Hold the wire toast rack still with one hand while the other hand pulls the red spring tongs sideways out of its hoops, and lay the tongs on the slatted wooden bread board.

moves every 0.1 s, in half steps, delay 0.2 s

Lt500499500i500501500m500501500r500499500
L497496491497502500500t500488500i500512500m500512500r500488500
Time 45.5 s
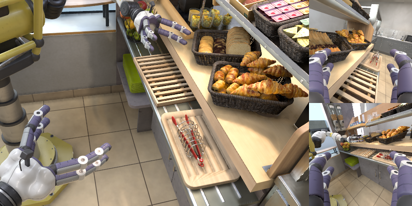C542 R449667395545507589587516454202t529383735i529616735m471616735r471384735e314723346 L532669559563507423424484437202t529617735i529383734m471383734r471617734e411616708

L494488476494502500500i500512500m500512500r500488500
L490476457490504501500t500490500i500511500m500511500r500489500
L486464444486508505500t500494500i500511500m500511500r500489500
L488450440483512514500t500495500i500511500m500511500r500489500
L492440442481514523500t500495500i500511500m500511500r500489500
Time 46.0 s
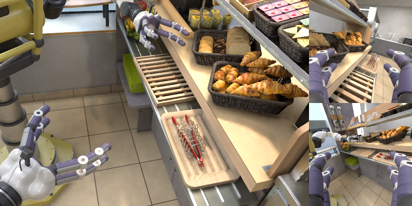C542 R449667395545507589588516454202t529383735i529616735m471616735r471384735e314723346 L530665551561503420423479440178t529602735i529399735m471399735r471601735e416618708

L495440450481514526500t500493500i500511500m500511500r500489500
L498456469485512522500t500492500i500511500m500511500r500489500e511536506
L499468482489510518500t500491500i500511500m500511500r500489500e508530503
L500472486491508517500t500491500i500511500m500511500r500489500e507520502
L500472486491508517500t500491500i500512500m500512500r500489500e510508496
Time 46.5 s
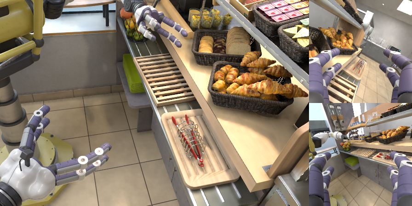C542 R449667395545507589588516454202t529383735i529616735m471616735r471384735e314723346 L528652540551503414424455453148t529591735i529417735m471417735r471583735e420626708

L505472490491508517500t500491500i500512500m500512500r500488500e510482493
L504472493492508518500t500491500i500512500m500512500r500488500e508452488
L504476493492506518500t500491500i500512500m500512500r500488500e506432483
L502478493492506518500t500490500i500512500m500512500r500488500e505428479
L504476493492506518500t500490500i500512500m500512500r500488500e505434479
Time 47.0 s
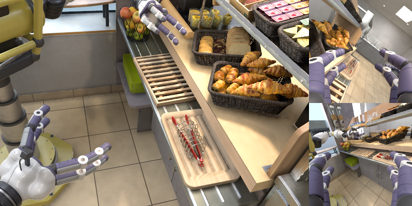C542 R449667395545507589588516454202t529383735i529616735m471616735r471384735e314723346 L528645537545505411430440461115t529576735i529436735m471436735r471565735e422618706

L506470495492510521500t500489500i500505500m500505500r500495500e507432475
L504466493491510525500t500489500i500504500m500504500r500495500e505426470
L507464493489512529500t500488500e507424466
L507464496490512531500t500498499i500507499m500507499r500493499e507428463
L509466497490512531500t500498500i500501500m500501500r500499500e507428461
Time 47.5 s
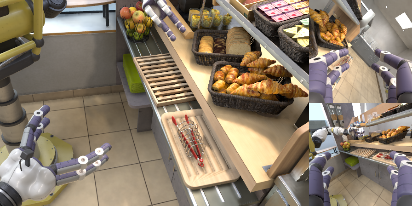C542 R449667395545507589588516454202t529383735i529616735m471616735r471384735e314723346 L529638536537507407442423472086t529558735i529446735m471446735r471554735e423599699

L507470499492508524500t500495499i500505499m500505499r500495499
L507478499492506518500t500499500i500498500m500498500r500502500
L506488500495504510500t500497500
hold
Lt500498500
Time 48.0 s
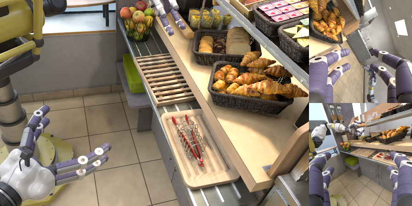C542 R449667395545507589587516454202t529383735i529616735m471616735r471384735e314723346 L531631535528508404458412480080t529555734i529449734m471449734r471551734e425585690

hold
L500500500499500501500
L500500497
L502500490498498504500
L502498479498496510500e511514503
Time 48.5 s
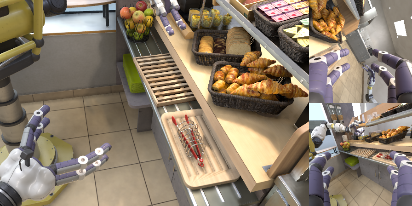C542 R449667395545507589587516454202t529383735i529616735m471616735r471384735e314723346 L530631535528507404458411481079t529553734i529448734m471448734r471552734e425585691

L501498466497494517500e518526508
L500496456495492521500e524532508
L500494450493490525500e529538508
L498492445492488532500e535546508
L493490443490486536500e539554510
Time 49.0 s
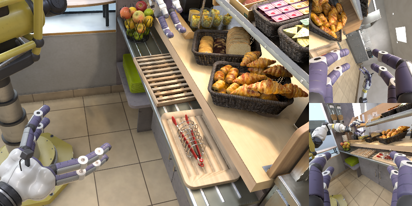C542 R449667395545507589588516454202t529383735i529616735m471616735r471384735e314723346 L531630526531509405473405482079t529553734i529448734m471448734r471552734e431591691

L489488447490486536500e539560510
L485484451489486535500e539562510
L483484458489486535500e539564507
L481486465490486534500e538562506
L482484475489486529500e534560504
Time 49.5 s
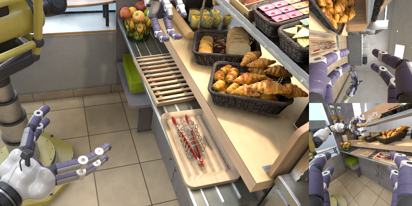C542 R449667395545507589588516454202t529383735i529616735m471616735r471384735e314723346 L529627512540513409508401489079t529553734i529448734m471448734r471552734e441604693

L482486481491488525500e530552502
L485490487492492521500e525546501
L489492491492494515500e518532499
L493496496494496508500e510520502
Le504508499
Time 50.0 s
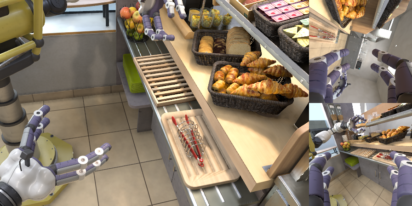C542 R449667395545507589588516454202t529383735i529616735m471616735r471384735e314723346 L525624508546517413531405498079t529553734i529448734m471448734r471552734e448615693

L499498499500500500500
L500500500
hold
hold
Le507518502
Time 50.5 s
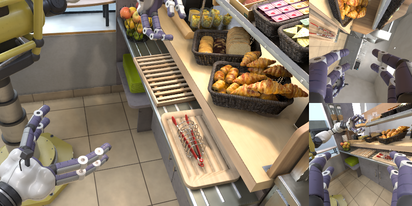C542 R449667395545507589587516454202t529383735i529616735m471616735r471384735e314723346 L524624508546517413533405499079t529553734i529448734m471448734r471552734e448615693

Le513534502
Le515542502
Le517546501
Le517546501
Le517546501
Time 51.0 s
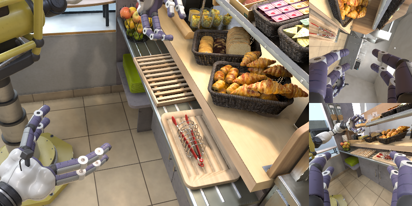C542 R449668395545507589587516454202t529383735i529616735m471616735r471384735e314723346 L524624508546517413533405499079t529553734i529448734m471448734r471552734e451623693

Le517544498
Le516544499
Le513536499
Le511530498
Le510524496
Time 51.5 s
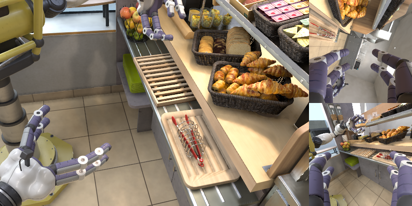C542 R449667395545507589587516454202t529383735i529616735m471616735r471384735e314723346 L524624508546517413533405499079t529553734i529448734m471448734r471552734e454633693

Le509522497
Le509520495
hold
Le507516496
hold
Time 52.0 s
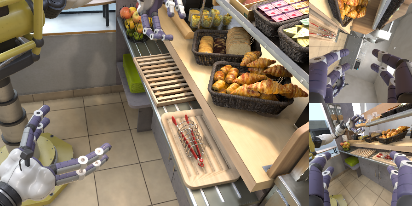C542 R449667395545507589587516454202t529383735i529616735m471616735r471384735e314723346 L524624508546517413532405499079t529553734i529448734m471448734r471552734e456638692

Le504514502
hold
hold
Le506510500
hold
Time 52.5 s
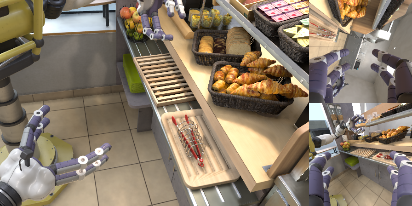C542 R449667395545507589587516454202t529383735i529616735m471616735r471384735e314723346 L524624508546517413532405499079t529553734i529448734m471448734r471552734e457641691

hold
Le504506499
hold
hold
Le503506500
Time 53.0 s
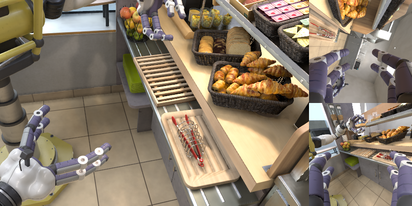C542 R449668395545507589587516454202t529383735i529616735m471616735r471384735e314723346 L524624508546517413532405499079t529553734i529448734m471448734r471552734e458643691

hold
hold
Le504504499
hold
hold
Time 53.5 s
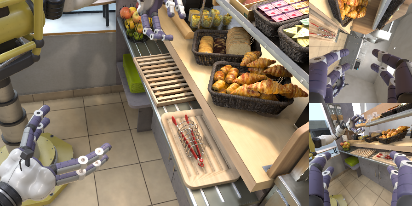C542 R449667395545507589587516454202t529383735i529616735m471616735r471384735e314723346 L524624508546517413533405499079t529553734i529448734m471448734r471552734e458644691

hold
Le503502500
hold
Re499500501 Le503510497
hold
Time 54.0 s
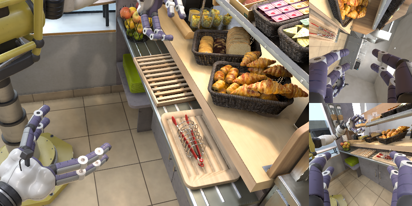C542 R449667395545507589587516454202t529383735i529616735m471616735r471384735e314723346 L524624508546517413533405499079t529553734i529448734m471448734r471552734e459644691

hold
hold
hold
hold
hold
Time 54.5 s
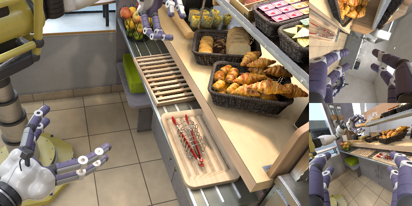C542 R449667395545507589587516454202t529383735i529616735m471616735r471384735e314723346 L524624508546517413532405499079t529553734i529448734m471448734r471552734e459646690

Le501502501
hold
Le501502501
Re499500501 Le503508497
hold
hold
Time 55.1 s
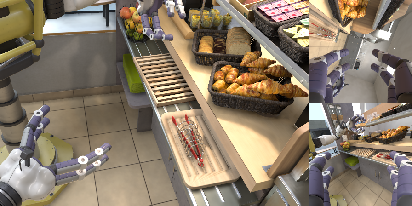C542 R449667395545507589587516454202t529383735i529616735m471616735r471384735e314723346 L524624508546517413533405499079t529553734i529448734m471448734r471552734e459646690

hold
hold
hold
Le501502501
hold
hold
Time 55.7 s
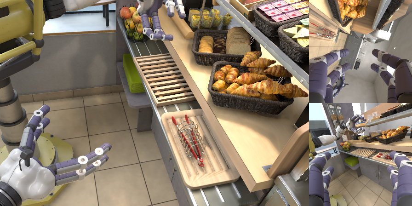C542 R449667395545507589587516454202t529383735i529616735m471616735r471384735e314723346 L524624508546517413532405499079t529553734i529448734m471448734r471552734e459647690

hold
R517502506503504509500t500508500i500492500m500492500r500508500 L496510507500496503500
R532504514504510519500t500512500i500488500m500488500r500512500 L487518509503492506500
R547504521503514527500t500511500i500489500m500489500r500511500 L473516500508488509500
R554504523503516530500t500508499i500489499m500489499r500511499 L464506485512484510500
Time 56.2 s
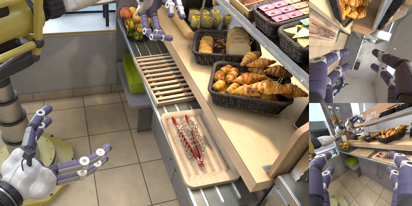C542 R451668395547508588586520453197t529389735i529611735m471611735r471389735e314723346 L524626508547518414534406499079t529553734i529448734m471448734r471552734e459647690

R563506523506518533500t500506500i500489500m500489500r500511500 L463500461518482513500
R564506525504520534500t500505500i500489500m500489500r500511500 L468496445521480513500
R564506525504522534500t500506500i500488500m500488500r500512500 L478500436523480516500
R564504525504522534500t500508500i500489500m500489500r500511500 L485510432523480519500e601418370
R568506526504524537500t500508500i500489500m500489500r500511500 L497524435523478519500e584408370
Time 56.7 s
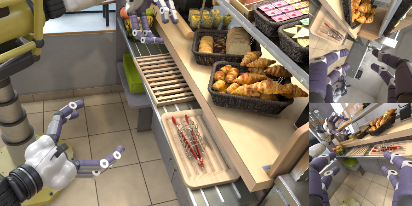C542 R469670402555520581567548443162t529403735i529590735m471591735r471410735e322714343 L516628500557535426546411493079t529553734i529448734m471448734r471552734e477638673

R573506528506524538500t500509500i500488500m500488500r500512500 L505536441523474519500e573416367
R575504531504524540500t500509500i500488500m500488500r500512500 L510548447522472521500e563430368
R578508531504526540500t500509500i500488500m500488500r500512500 L517560448520472522500e553444372
R581506531504526540500t500509500i500488500m500488500r500512500 L524566453520472522500e544456377
R578508531504526540500t500510500i500488500m500488500r500512500 L527568461519474520500e535470388
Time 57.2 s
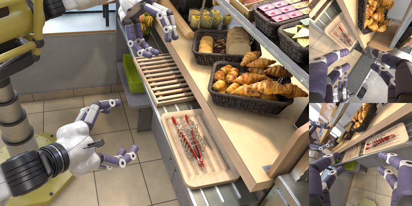C542 R488672409559536572533570437129t529418735i529572735m471572735r471428735e336700342 L518639486562559448564424489079t529553734i529448734m471448734r471552734e494619640

R581508531504528540500t500510500i500495500m500495500r500505500 L530572464518474522500e529480396
R581510531503528538500t500510500i500495500m500495500r500505500 L532576470516474520500e524488406
R580512532504530537500t500511500i500496500m500496500r500504500 L531578471515474519500
R582514533504532534500t500501500i500498500m500498500r500502500 L533578474514474517500
R584516534503536533500t500507499i500487498m500487498r500513498 L535580476512474519500
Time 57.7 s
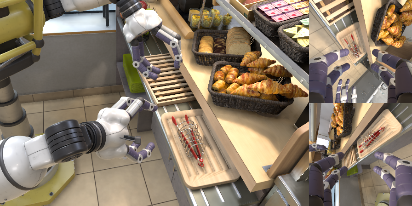C542 R507676416557552563496579438104t529432735i529561735m471561735r471438735e352686347 L524657479559576471578438495079t529553734i529448734m471448734r471552734e501614619

R584518534502536531500t500505500i500499500m500499500r500501500 L538580479512474519500
R585520536500538530500t500505500 L537582481514474517500e512516428
R587524534500540527500t500502501 L539582483512476516500e509516431
R585524536500542527500t500501500 L537582484512476516500e508520435
R586524537499542525500 L536578486509478516500
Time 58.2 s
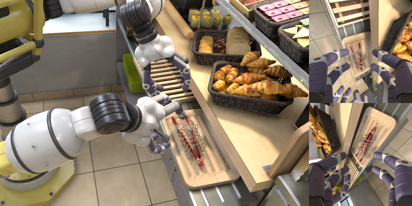C542 R531682424555568549452573452092t529440735i529558735m471558735r471442735e376667364 L534680474546589497588454509079t529553734i529448734m471448734r471552734e505618594

R582524535498540524500 L534574487508480514500
R573520531498534521500 L530562491507484510500
R559514522498530515500 L523548495505486506500
R546510517497524511500 L516534496503490503500
R534508512497518506500 L511524498501494501500
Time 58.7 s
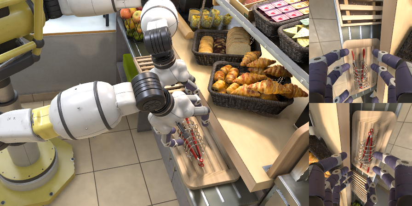C542 R550688432550579535425559472092t529441734i529558735m471558735r471441735e395652391 L541698472533594513591465522079t529553734i529448734m471448734r471552734e507625579

R518504508 L506510497
hold
R500500497497502497500
R500500500 L501500501
hold
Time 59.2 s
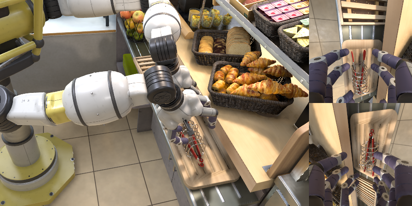C542 R554689433550581530421557477092t529441734i529558735m471558735r471441735e398648398 L543701472532594514591466524079t529553734i529448734m471448734r471552734e507627577

hold
hold
L500502500
hold
hold
hold
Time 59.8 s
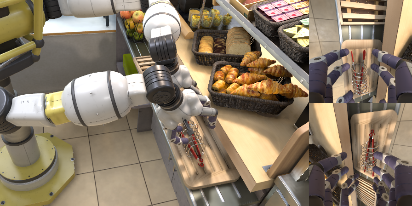C542 R554689433550581530421557477092t529441734i529558735m471558735r471441735e398648398 L543702472532594514591466524079t529553734i529448734m471448734r471552734e507627578

R501520507 L507510499498500504500
R504540516 L514522495497498508500
R505560523 L521534494497498514500
R503564524500498500500 L523538492495498515500
R499566523 L523538492494498517500
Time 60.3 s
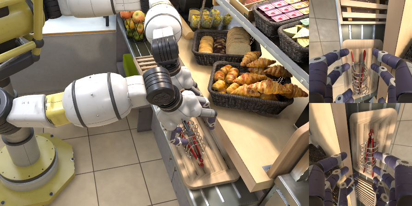C542 R554695435550581530421557477092t529441734i529558735m471558735r471441735e398652398 L545705471528595513592470525079t529553734i529448734m471448734r471552734e507630577

R499560517t500506500i500494500m500494500r500506500 L520540495494498514500
R500554511t500512500i500488500m500488500r500512500 L514540495494498514500
R498538507t500512500i500488500m500488500r500512500 L507538496495500510500
R497520503t500512500i500501500m500488500r500512500 L504528496496500507500
R499510501t500507500m500488500r500512500 L502522496496500504500
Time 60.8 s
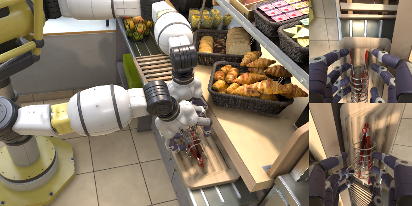C542 R555710439550581530421557476075t529450735i529550734m471551735r471449735e397660398 L549715469512599510595485528080t529553734i529448734m471448734r471552734e508637575

Rt500502499i500496499m500498499r500503499 L501512499497500503500
Rt500504498i500487498m500494497r500507497
Rt500508497i500482497m500489496r500512496 Lm500498501
R501504499t500510498i500486498r500514497 Lm500497502
Rm500492499
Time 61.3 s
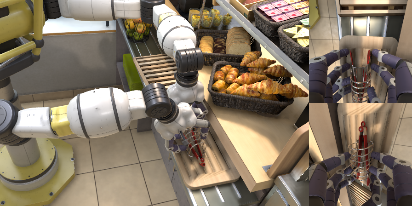C542 R554711440550581530421557476069t530453734i529547734m471543734r471454734e397661398 L549718469508599507595490528080t529553734i529448734m471449733r471552734e508639576

Rm500493499 Lm500496502
L501508501m500495502
hold
Lm500494502
hold
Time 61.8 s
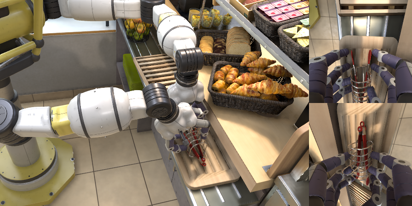C542 R554711440550581530421557476068t530454734i529547734m471541733r471454734e397661399 L549718469509599506595490528080t529553734i529448734m471449734r471552734e508639576

R500504497 Lm500494502
Lm500494502
L503502503504498499500m500493502
L504500504504496499500t500495500i500505500m500503501r500495500
L503500503m500505500
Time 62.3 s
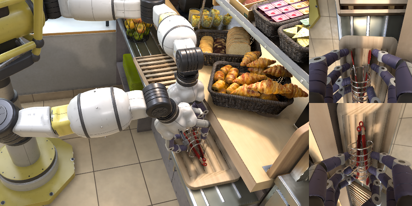C542 R554711440550581530421557476068t530454734i529547734m471541733r471454734e397661398 L549718469509599506595490528080t529553734i529448734m471449735r471552734e508639576

Lt500495500
Lt500495500i500499500m500506499r500495500
Lt500501500i500499500m500506499
Lm500506500r500495500
Lt500502500m500505500r500496500
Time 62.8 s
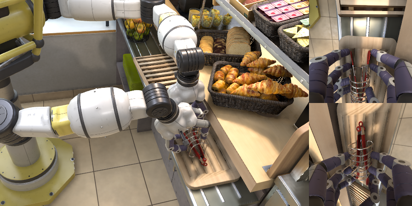C542 R554711440550581530421557476068t530454734i529547734m471541733r471454734e397661398 L550717469509599508595489530071t529547735i529450734m471453735r471546734e508638575

Lm500505500r500496500
Lt500499500i500501500m500502500r500499500
Lt500490498i500514498m500514497r500487497
Lt500481496i500526494m500525492r500475493
Lt500478494i500531491m500531489r500469490
